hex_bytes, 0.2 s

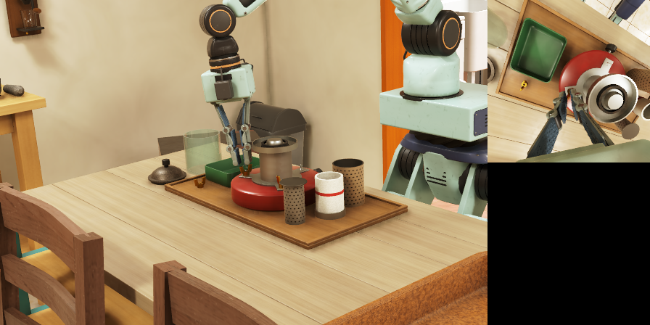R -35 452 1558, 11 99 -5, 97 -12 -22, 11. Base. Camera 547, -2 29 96, 100 7 0

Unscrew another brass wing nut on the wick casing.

80181B8007FF811D8CEB9800800800
